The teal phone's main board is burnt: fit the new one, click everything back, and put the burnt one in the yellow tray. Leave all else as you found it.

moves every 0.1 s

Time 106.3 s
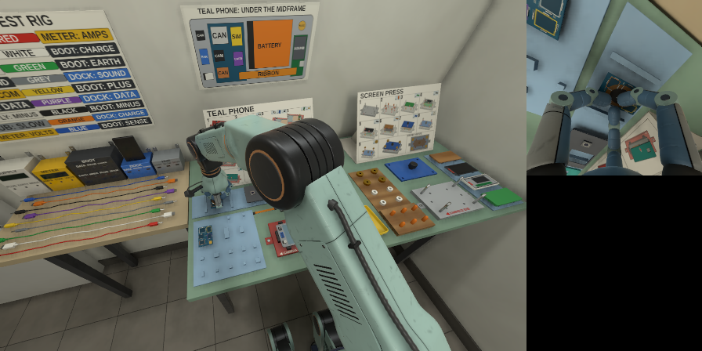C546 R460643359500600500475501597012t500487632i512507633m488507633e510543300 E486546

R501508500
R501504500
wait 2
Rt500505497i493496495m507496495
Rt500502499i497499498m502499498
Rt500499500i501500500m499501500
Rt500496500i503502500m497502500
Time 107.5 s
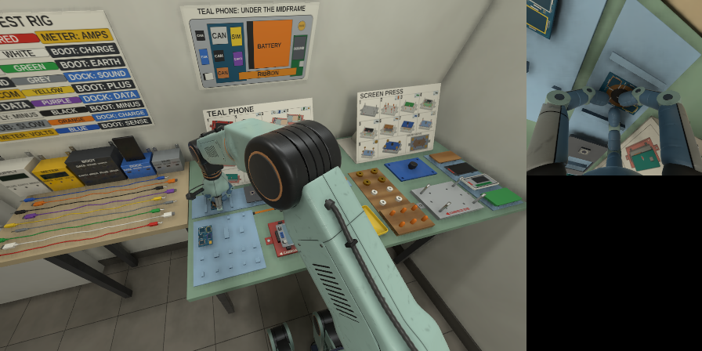C546 R460645359500600500475500597017t500483632i514508632m485509632e510543300 E486546

R499493500i503501501m498501501
R500486498m499500500
R500480495i500500501
R499478485i499500500m501500500
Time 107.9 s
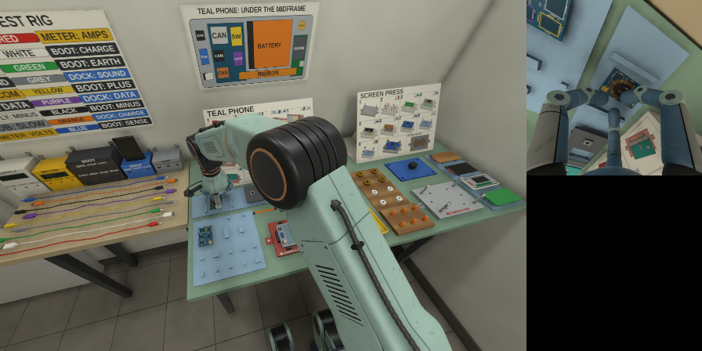C546 R460639358500600500475500597020t500483633i516509633m484509633e511541298 E486546

R499482472m501500500
R499489461
R499496455500501500500
R498499453
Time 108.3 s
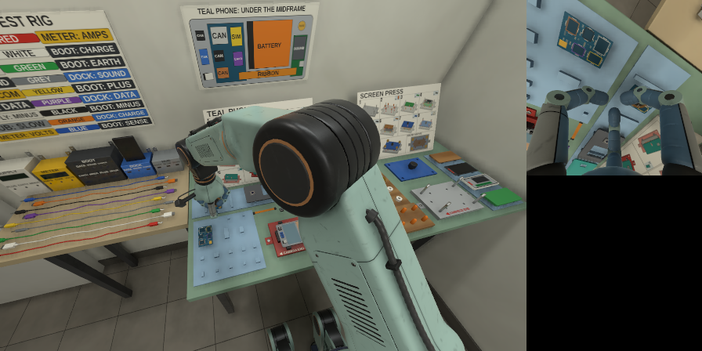C546 R459634342500600501476499597019t500482633i515509633m485509633e515531289 E486546

R498500455
R499505463
R500509473
R500512485
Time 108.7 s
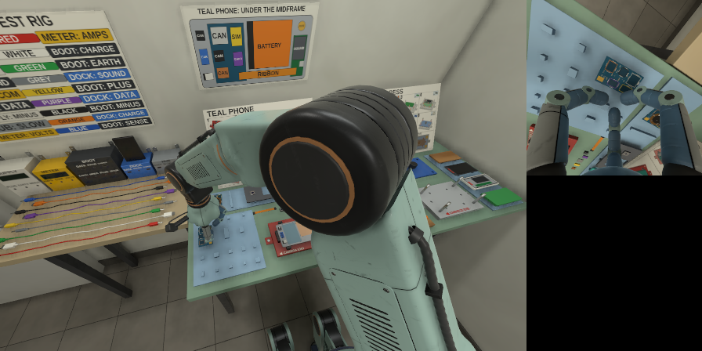C546 R459636326500600501476499597019t500482633i515509633m485509633e516525282 E486546

R499511495
R500507500
hold
hold
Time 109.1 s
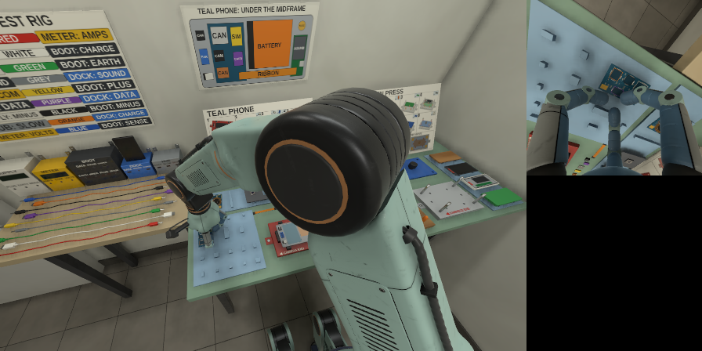C546 R459639324500600500476500597019t500482633i515509633m485509633e515526283 E486546

hold
hold
R496505499500499500500
R493509497
R495510498
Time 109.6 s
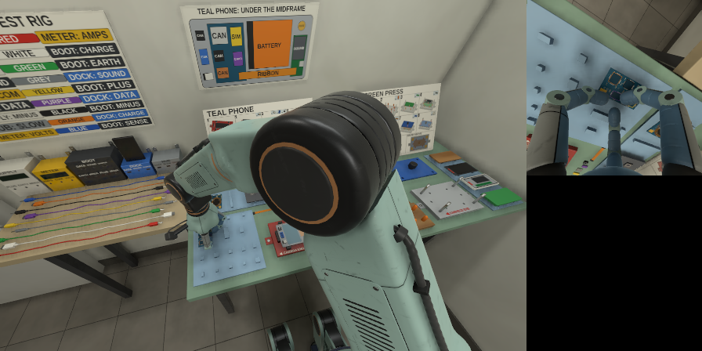C546 R457641324500600500475500597019t500482633i515509633m485509633e514527283 E486546

R498507500
R500504500
hold
hold
Rt500505500i497498501m504497500
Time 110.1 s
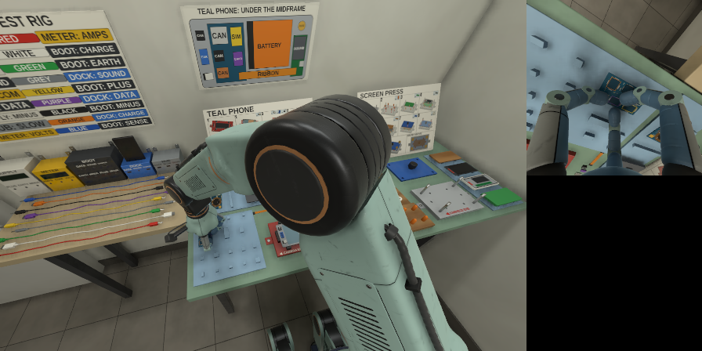C546 R457643324500600500475500597019t500482633i515509632m485509633e513528284 E486546

hold
Ri496498501m504497500
Rt500504500i496498501m505497500
Rt500499499i498499500m500500499
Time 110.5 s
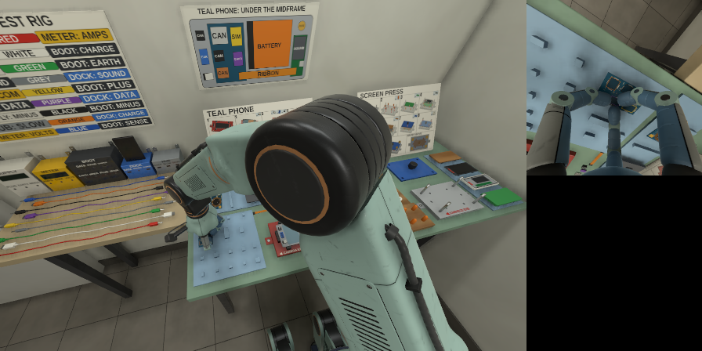C546 R457643324500600500475500597012t500486633i512507633m488507633e513528284 E486546

Rt500502498i497498498m504498497
Rt500505496i493496494m507496494
Rt500507495i491495493m510494492
Rt500507496m510494493
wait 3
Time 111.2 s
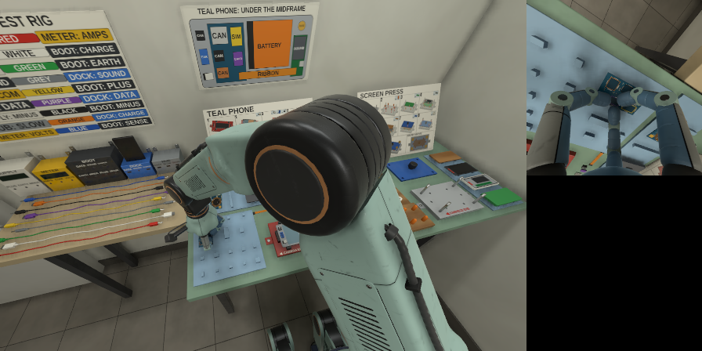C546 R457643324500600500475500597012t500486632i512507633m487507633e513528284 E486546

R500496500
R501490500
R507481500
R517477500
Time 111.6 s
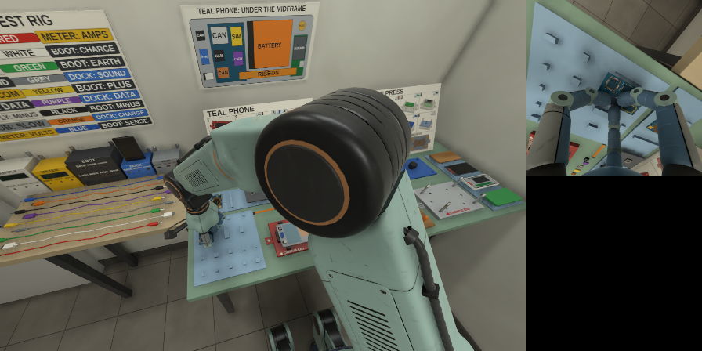C546 R458639324500600500475500597012t500486633i511507633m487507633e515526282 E486546

R532483501
R544493502
R551497502
R553499501500500499500
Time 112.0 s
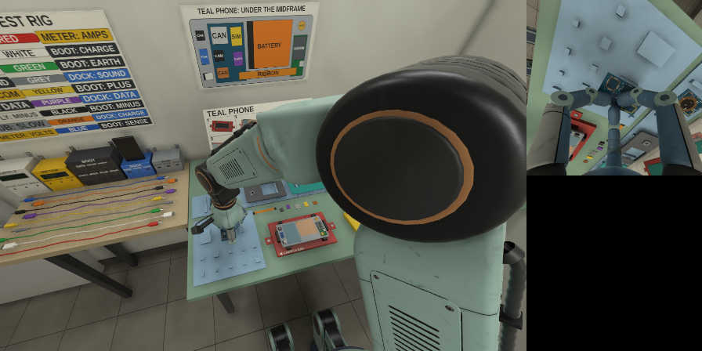C546 R479634325499600500475500597012t500486633i511507633m487507633e527519278 E486546

R554500501
R553500502
R553500502499501499500
R553500502
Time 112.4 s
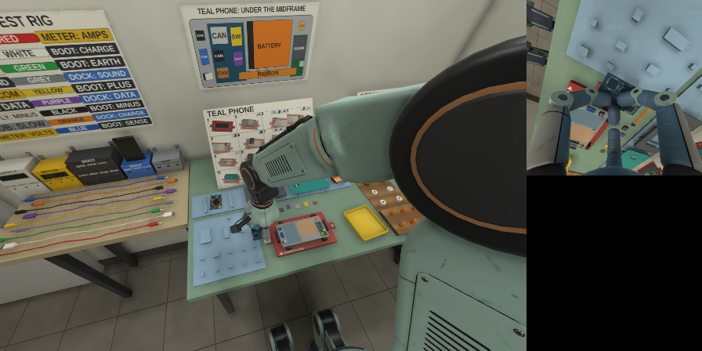C546 R502634325500600499476500597012t500486633i511507633m487507633e537514273 E486546

R553500502
R552500501
R544504501
R533509502
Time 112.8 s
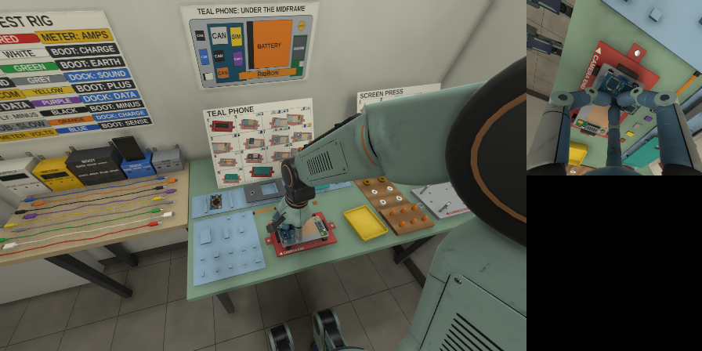C546 R523635326500600499476500597012t500486633i511507633m487507633e544511269 E486546

R519513501
R507514500
R501508500
hold
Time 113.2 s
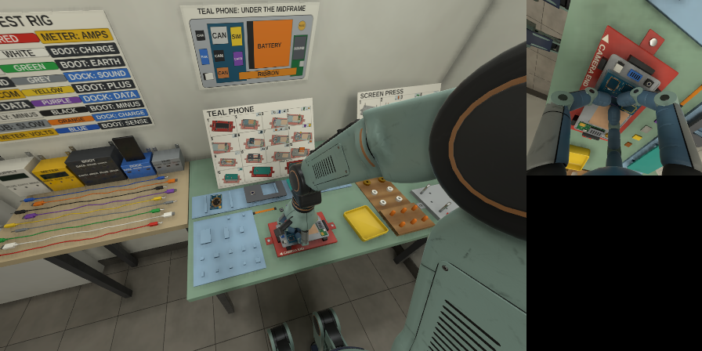C546 R527640326500600499476501597012t500486633i511507633m487507633e544512272 E486546

hold
hold
hold
R499502500500499499500
R498503500499499498500
